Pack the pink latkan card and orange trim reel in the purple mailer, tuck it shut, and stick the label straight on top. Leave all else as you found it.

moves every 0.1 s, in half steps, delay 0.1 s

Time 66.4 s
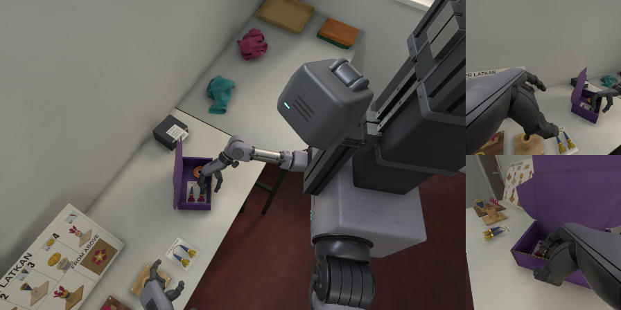C560 R499797374502579438400500497030t515524624i522569625m505569625r487570622l467570609e600752387 L472738282517576563581526447051t515499625i525409626m505457574r489460566l473463559e557724208

R500474500t500492501i501508500m500508500r499508500l498508500
R500454504t500490500i501510500m500510500r499510500l498510500
R500442512t500489500i501511500m500511500r499511500l498508500
R500444516t500489500i501510500m500511500r499511500l498510500
R500460516t500489500i501510500m500511500r499511500l498510499
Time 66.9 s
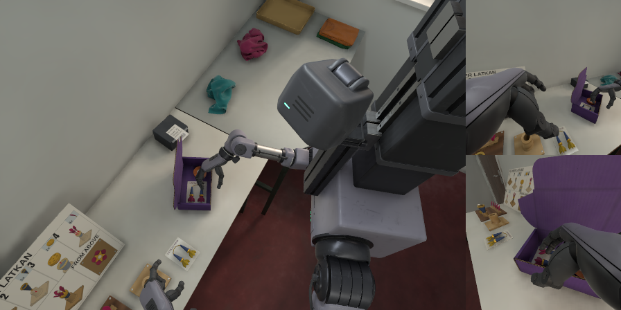C560 R498787376502579438400500497056t515512624i524582625m505582625r486583622l465582609e601751389 L472738282517576563581526447051t515499625i525409626m505457574r489460566l473463559e557724208

R499478509t500491500i501508500m500508500r499508500l498507499
Rl499504499
hold
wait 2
Rt500499500i500502500m500495499r500499500
Rt501495500i501506500m500474491r501484497l502492502
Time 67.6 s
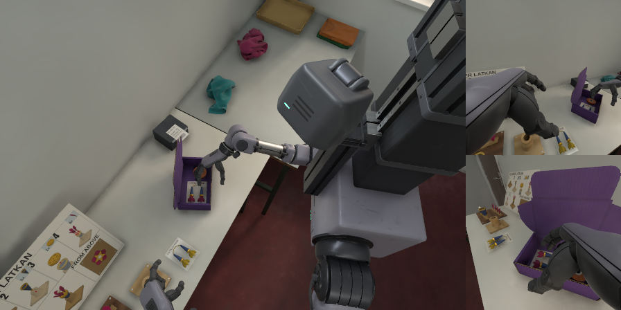C560 R498784377502579438400500497076t515501624i525592625m505592625r485592622l462592608e601751393 L472738282517576563581526447051t515499625i525409626m505457574r489460566l473463559e557724208

Rt501490500i501510500m500460473r503457479l507467499
Rt501489499i501509500m500462461r503454460l511448479
Ri501506499m500480463r502471451l508458454
Rt500497499m500493478l503482458
hold
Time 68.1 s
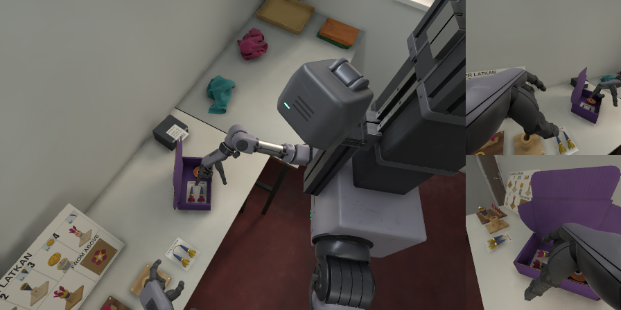C560 R498784377502579438400500497070t516489623i526604625m505545584r489541580l474537585e601751393 L472738282517576563581526447051t515499625i525409626m505457574r489460566l473463559e557724208

Rm500500497l500501493
Rr500500499l500501496
Rm500500499
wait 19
B500499500
B501493501
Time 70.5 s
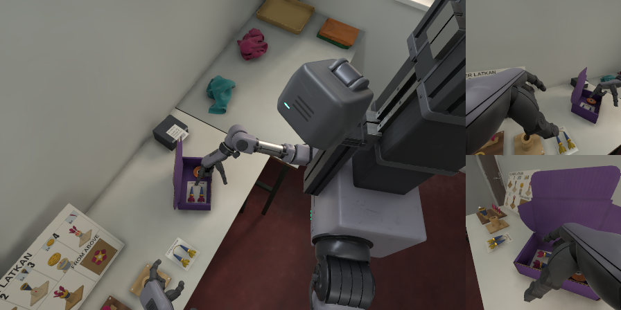C560 R498784377502579438400500497071t515488623i526604625m505544574r489540566l473537560e601751393 L472738282517576563581526447051t515499625i525409626m505457574r489460566l473463559e557724208

B503482502
B506467503
L500502507 B509454505
B511444506
B512438507
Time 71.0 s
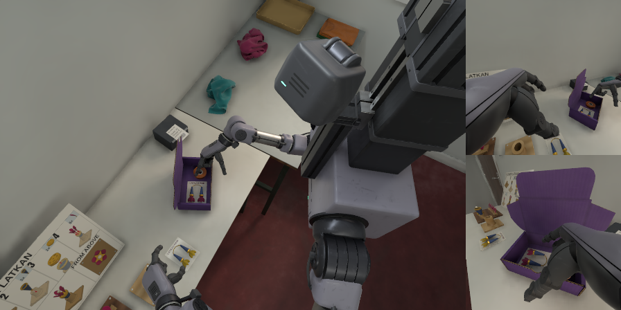C560 R497784391503579438400500496071t515488623i526604625m505544574r489540566l473537560e600751404 L471739295516576563582525448051t515499625i525409626m505457574r489460566l473463559e557724219

B512437507
B512439507
B510446506
B508457505
B506469504
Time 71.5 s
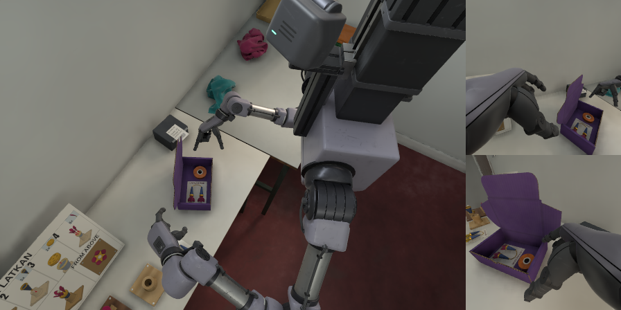C560 R494783420504579438400500493071t515488623i526604625m505544574r489540566l473537560e597751436 L470739324515576563583526450051t515499625i525409626m505457574r489460566l473463559e558724250

B504484502
hold
hold
hold
hold
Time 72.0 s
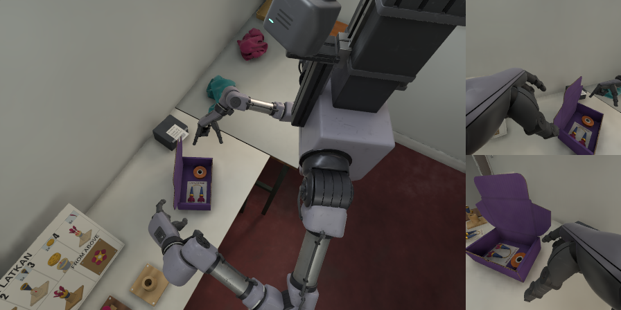C560 R493784425505579438400500493071t515488623i526604625m505544574r489540566l473537560e595751445 L470739329515576563583525450051t515499625i525409626m505457574r489460566l473463559e558724258

hold
hold
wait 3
R499498502501498503500t500507502i500497501 L499502502500502504500t500498500i500501500
R498494503503494506500t499511502i499494501 L500504504498506508500t500495500i499505500
R496490507505488512500t499513501i499491501 L499506509496510514500t500492500i499508500
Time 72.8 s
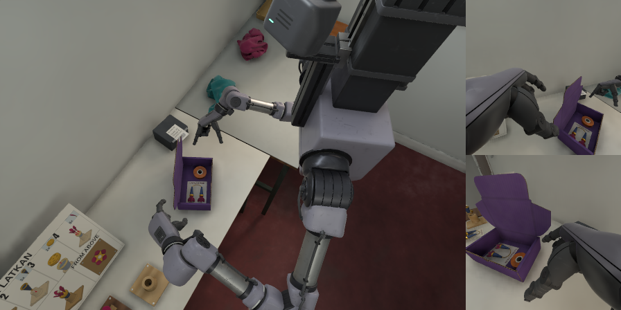C560 R493783425504579439400499492069t515490623i526603625m505544574r489540566l473537560e595751445 L470739329514576563582526450050t515498625i525409626m505457574r489460566l473463559e558724258

R495484509506482517500t500511500i499491500 L497508512496514519500t500490500i499510500
R493480512506478522500t500509499 L498512515495518525500t500497500i500502500
R492478514506476525500t500509500 L499514518494520529500t500492499i499507499m500500498r500499498l500500498
R489478515507474527500t500505500i500497499 L500514521493522531500t500500499i500502500m500499500r500500501l500500501
R490476513509474528500t500505500i499493499 L498514520493524531500t500501500i500501500r500500501l500500501
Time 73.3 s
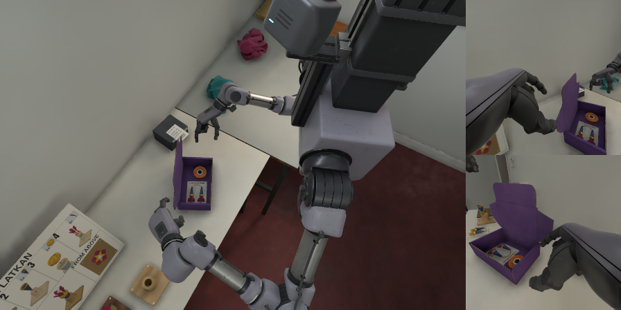C560 R491780428501582443404485476044t515508624i524591626m505544574r489540566l473537560e594749453 L469741332508581559569538439035t515488624i524419626m505457574r489460565l473462559e557729263

R492476514509474528500i499491500 L497514517493522531500t500501500i500499500m500500501
R493476512507472527500t500499500i500501500 L498516515494522534500
R491480507507474527500t500505500i500497500m500500499r500500499l500500499 L499516518493522531500
R488478497507472527500t500499500i500499500m500499500r500499500l500501500 L499516518493524531500
R486480487507472527500t500501500i500496500m500500501 L497514517493522531500
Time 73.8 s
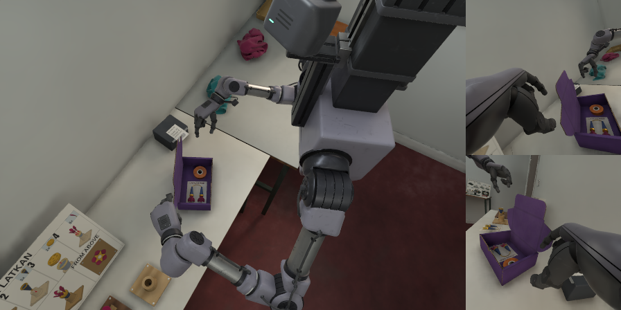C560 R489774431493586449419465453037t515512625i524585626m505544574r489540566l473537559e591746464 L469745337495584553543550425034t515487624i523420626m505457574r489460566l473462560e555735271

R484480479505472526500t500501500m500500501 L498516515493522531500
R486484473505472526500t500507499i499493499m500500498r500501498l500500499 L498516515493522531500
R484484468505472526500t500500499i500498500m500500499r500501500l500499500 L496516514493522531500
R482482467507472527500t500498500 L498514515493524531500
R481482468506472525500m500500501r500500501 L498516515493524531500
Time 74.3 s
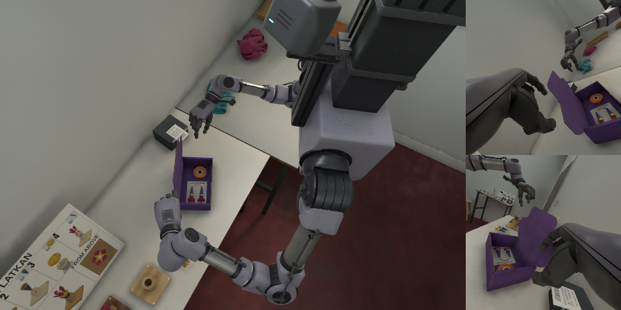C560 R485769426484586451443452433029t515517624i523577625m505543573r489540565l473538559e584747462 L467749341482584551512553416034t515487624i523420625m505457574r489460566l473462560e553739278

R480482474506472525500 L498516515493522531500
R479482481507472527500 L498516515493522531500
R477482489507472527500 L498516515493522531500
R475484495508474526500 L496516514493520528500
R474482501508474526500 L497514512495518525500
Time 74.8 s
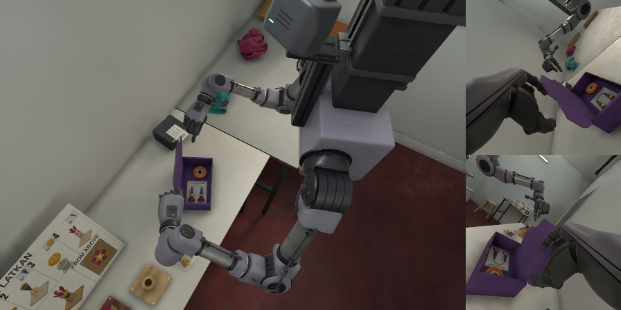C560 R479765420476584452474447420033t515513624i523579626m505543574r489540566l473537560e574749457 L466753345469580551481547414034t515487624i523420625m505457574r489460566l473462560e551743286

R473482503508472526500 L499510509496514519500
R473482503508472526500 L500508504497510512500
R473482503508472526500 L498504503499504506500
R473482503507472527500 L499502502498502503500
R473482503508474526500
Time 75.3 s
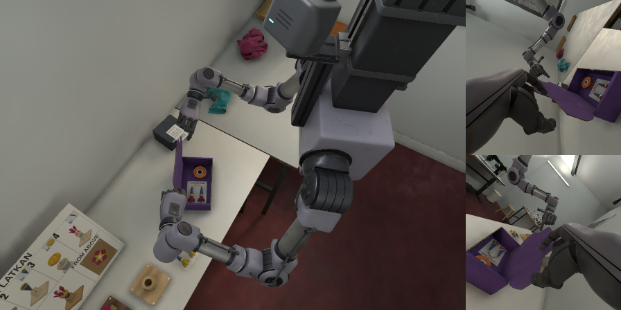C560 R472760420468581451507450414033t515513624i523579626m505543574r489540566l473537560e561747457 L466756347463577552465540415034t515487624i523420625m505457574r489460566l473462560e550744290

R476486502507476523500 L500498500500500500500
R478488501507480520500
R486490501505486515500
R490494501504490509500
hold
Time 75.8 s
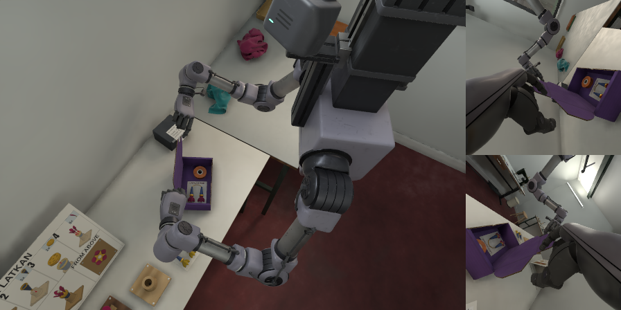C560 R466756420463577449533459415033t515513624i523579626m505543574r489540566l473537560e551744456 L465756347462577552465540415034t515487624i523420625m505457574r489460566l473462560e549744290

R497498501
hold
hold
R500508496 L500508504
R500516488 L500516512
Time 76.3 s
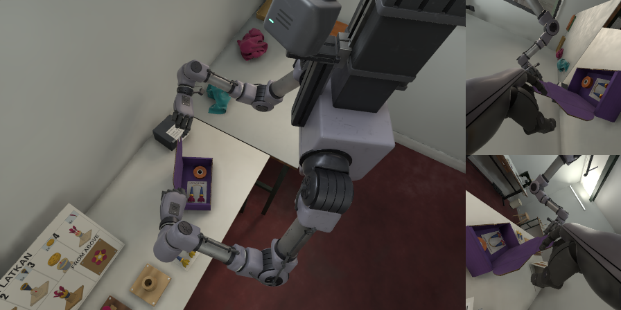C560 R466756420462577448535460415033t515513624i523579626m505543574r489540566l473537560e549744456 L466756347462577552465540415034t515487624i523420625m505457574r489460566l473462560e549744290

R499526481 L501526519
R498532476 L500532523
R499534474500502500500 L500534523498496499500
R500528477501508498500 L501528522499492497500
R503518483503518495500 L503518518497482494500
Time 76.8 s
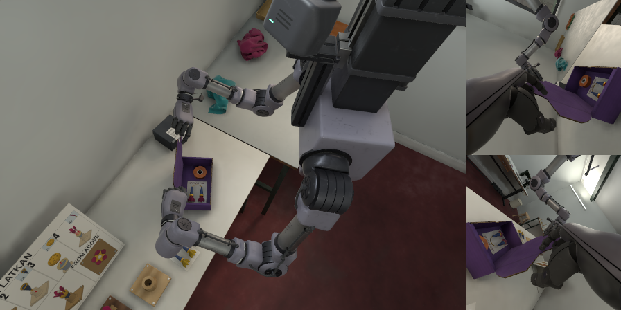C560 R465762416462577448535460415033t515513624i523579626m505543574r489540566l473537560e550745450 L465762351462577551465540415034t515487624i523420625m505457574r489460566l473462560e551747298

R503508490503528490500 L505508512496472491500
R506502494504534489500 L505502507495466488500
R507500492504536489500 L506500506497464489500
R508500491502538492500 L508500507498462492500
R511500493501538494500 L512500507499462495500t500499501
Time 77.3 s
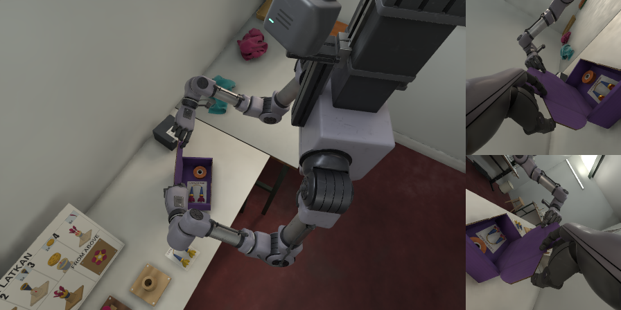C560 R466765413458582460511461409033t515513624i523579626m505543574r489540566l473537560e558749443 L466765354458582540489539409034t515487624i523420625m505457574r489460566l473462560e559751306

R513502494499538495500 L514500508500462496500t501499501
R512502491497536494500 L514500508501464494500
R511500493492532490500t502502500 L511500509508466491500t502498500
R510500492485528486500t503502500i500502499 L509500508515470486500i500501500
R507500492480526483500 L507500509521474484500t502494500i499506500m500500499r500500499l500500499
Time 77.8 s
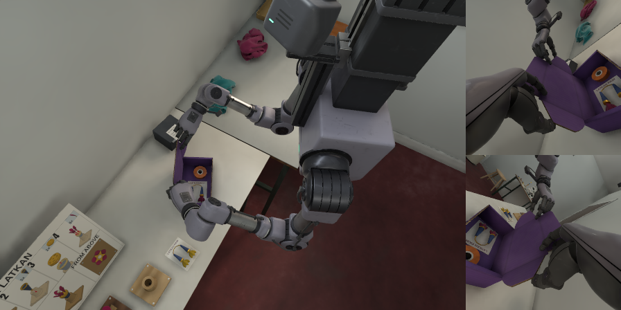C560 R469765412453584473480460411034t513512624i523578626m505543574r489540566l473537560e570752433 L469765355453584527521540411035t513488625i523421625m505457574r489460566l473462560e572753319

R505500491475524483500t503503501 L505500507523478484500t502488499i499511499m500500497r500500497l500500497
R505498491471522486500 L505500507528478484500i499508499m500500497
R507500492469520489500t503503500 L507500509530480488500t502502500i501493500m500500502r500500501l500500501
R507500492467520492500i500502501 L508500510533480491500t502506500i501489501
R508502491465518493500i500501501 L507500509535482495500t503507500i501488501
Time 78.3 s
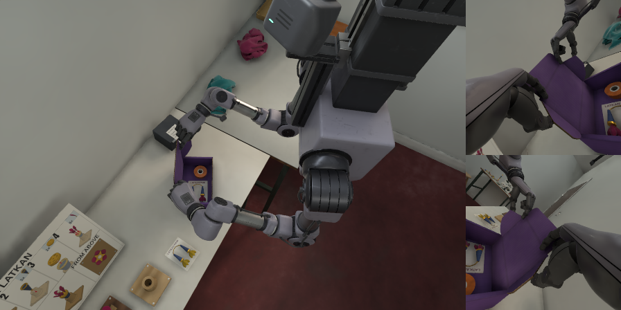C560 R470764410458583464457446427034t514512625i523580625m505543574r489540566l473537560e576753432 L471764357458583536543553428024t513482624i523429625m505457572r489460564l473463558e578752321

R506502490464516495500i500499501 L507502509537484496500i501490501
R505502491464514498500 L505502507534484497500t504503500
R504502493470512499500i500499500 L503502506529486498500i501494500
R504502498479510500500 L503500506522490499500t504501501
R502502497488506500500 L501500503512496500500
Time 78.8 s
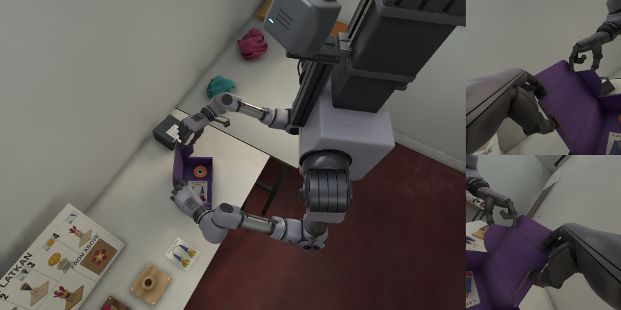C560 R472764408455572447446431452032t515514624i523580626m505543574r489540566l473537560e584753435 L472764359454572552554569452036t514489624i524419626m505457575r489460566l473462559e586751318

L499500502t503499501
Li500498500
Rt502500501 Lt502498500i500499500
hold
R500500500498500499500t501499500 Li500500501
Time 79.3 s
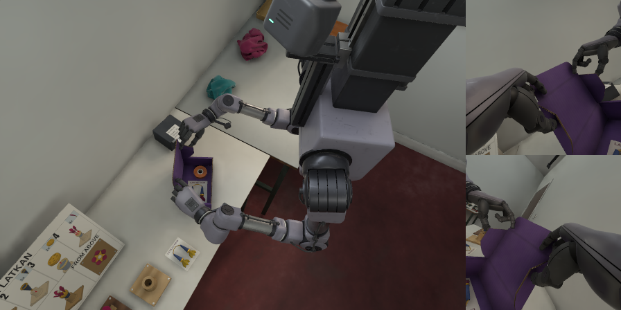C560 R472764407453569445445429457032t516515624i523579626m505543574r489540566l473537560e586753435 L472764360453569555555572457036t516489625i524418626m505457575r489460566l473462559e587751318

R500500500492500502500 L503500499508500502500t501498500
R501502503484500507500 L504502498516498505500i500501500
R503504506475500511500t501499500 L507504492524498510500t501497500i500501500
R506506510467500513500 L507506492531498514500i500502499
R505506512462500513500 L508506491536498514500t501497499
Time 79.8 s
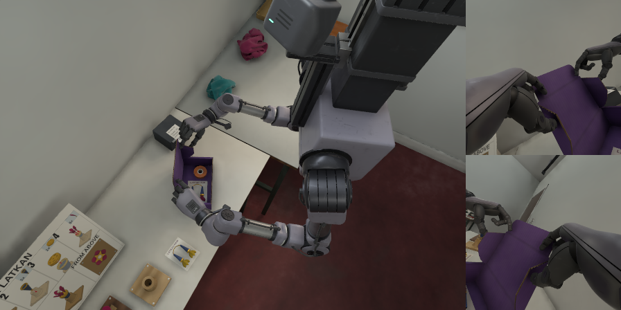C560 R472764408451562438448423464033t516514624i523580626m505543574r489540566l473537560e587752440 L473764360451562561552577464035t516488625i524419626m505457575r489460566l473462559e588750312

R505506512462502513500 L506506490537496512500
R502506513460502509500t501500500 L504506489537496508500
R500508512461502503500t500501500 L501506487538498502500
R496508511460500497500 L498506487539500497500
R496508511462500494500 L497506489541500494500
